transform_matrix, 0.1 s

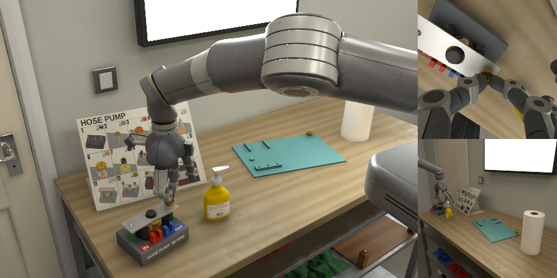R 486 451 953, 0 0 -100, 75 -66 0, 1, tips 0 -12 176, 30 95 176, 0 12 178, -30 95 176. Base. Camera -307 716 1535, 80 -38 -46, -44 -90 -1
matrix: 0.662 0.750 0.001 0.486 0.750 -0.662 0.001 0.451 0.002 0.000 -1.000 0.953; gripper: 0.001; thumb: 0.000 -0.012 0.176; index: 0.030 0.095 0.176; middle: 0.000 0.012 0.178; ring: -0.030 0.095 0.176
base: 0.000 0.000 0.000

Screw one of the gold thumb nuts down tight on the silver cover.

matrix: 0.652 0.758 0.001 0.486 0.758 -0.652 0.001 0.451 0.002 0.000 -1.000 0.953; gripper: 0.000; thumb: 0.000 0.001 0.169; middle: 0.000 -0.008 0.168
